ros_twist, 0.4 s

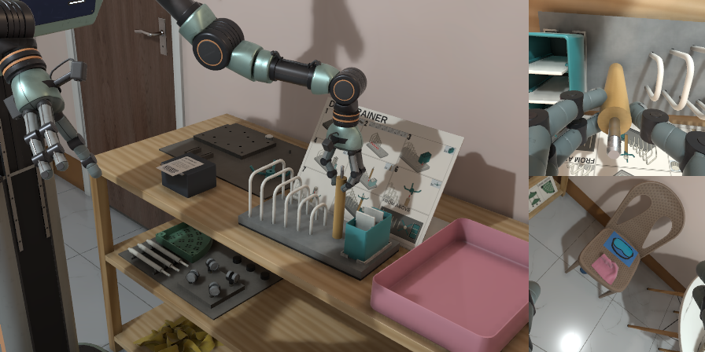R 505 -284 1231, 65 -10 -75, 41 -79 45, 126, tips 0 -75 146, 12 74 147, -12 74 147. L 588 400 959, 0 0 -100, -99 11 0, 15, tips 0 17 145, 12 -16 147, -12 -14 147. Base. Camera 1174 -803 1606, -50 75 -43, 83 56 1

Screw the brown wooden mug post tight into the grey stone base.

right_twist: {linear: {x: 0.000, y: 0.000, z: 0.000}, angular: {x: 0.00, y: 0.00, z: 0.00}}
right_gripper: {position: 0.126}
right_thumb: {thumb_x: 0.000, thumb_y: 0.000, thumb_z: 0.000}
right_index: {index_x: 0.000, index_y: 0.000, index_z: 0.000}
right_middle: {middle_x: 0.000, middle_y: 0.000, middle_z: 0.000}
left_twist: {linear: {x: 0.001, y: 0.002, z: 0.000}, angular: {x: 0.00, y: 0.01, z: -1.94}}
left_gripper: {position: 0.000}
left_thumb: {thumb_x: 0.000, thumb_y: 0.000, thumb_z: 0.000}
left_index: {index_x: 0.000, index_y: 0.000, index_z: 0.000}
left_middle: {middle_x: 0.000, middle_y: 0.000, middle_z: 0.000}
cmd_vel: {linear: {x: 0.000, y: 0.000}, angular: {z: 0.000}}
